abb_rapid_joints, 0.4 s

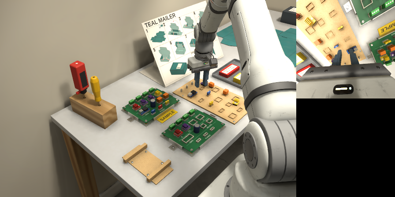R joints 41 54 84 0 42 -16, 527 -412 68, 0 0 -100, 42 91 0, 25. Torso joints 571. Base. Camera -37 409 715, 59 -55 -59, -70 -71 -4
MoveAbsJ [41.4,54.0,83.7,-0.1,42.2,-16.4], vmax, fine, tool0;
g_MoveTo 25.0;
Set_torso [571.0];
Set_base [0.0,0.0,0.0];

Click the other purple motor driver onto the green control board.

MoveAbsJ [44.0,65.0,61.7,-0.4,53.2,-41.7], vmax, fine, tool0;
